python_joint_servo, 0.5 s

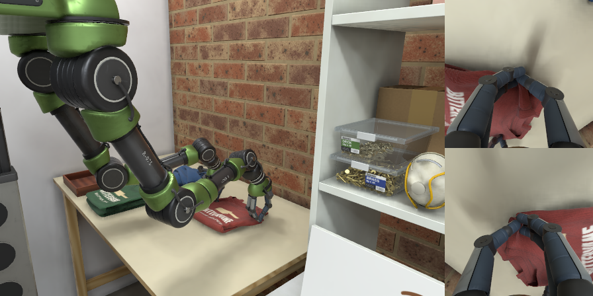R joints -15 23 78 -20 -66 -149, 659 -102 21, 0 0 -100, -97 24 0, 0, tips 0 -6 146, 12 5 147, -12 7 146. L joints -13 19 84 -18 -67 -152, 639 128 20, 0 0 -100, 97 24 0, 0, tips 0 4 144, 12 2 144, -12 -7 146. Torso joints 603. Base. Camera -131 -867 587, 61 75 -27, 78 -63 0
right.servo_j([-0.260, 0.406, 1.360, -0.345, -1.150, -2.599])
right.gripper.move(0.000)
right.move_thumb(0.000, -0.006, 0.146)
right.move_index(0.012, 0.005, 0.147)
right.move_middle(-0.012, 0.007, 0.146)
left.servo_j([-0.221, 0.332, 1.468, -0.318, -1.173, -2.647])
left.gripper.move(0.000)
left.move_thumb(0.000, 0.004, 0.144)
left.move_index(0.012, 0.002, 0.144)
left.move_middle(-0.012, -0.007, 0.146)
torso.move(0.603)
base.move(0.000, 0.000, 0.000)

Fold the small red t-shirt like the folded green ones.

right.servo_j([-0.271, 0.372, 1.503, -0.339, -1.258, -2.628])
right.move_thumb(0.000, 0.026, 0.123)
right.move_index(0.012, -0.022, 0.131)
right.move_middle(-0.012, -0.017, 0.133)
left.servo_j([-0.234, 0.302, 1.601, -0.315, -1.275, -2.668])
left.move_thumb(0.000, -0.023, 0.126)
left.move_index(0.012, 0.020, 0.133)
left.move_middle(-0.012, 0.015, 0.134)
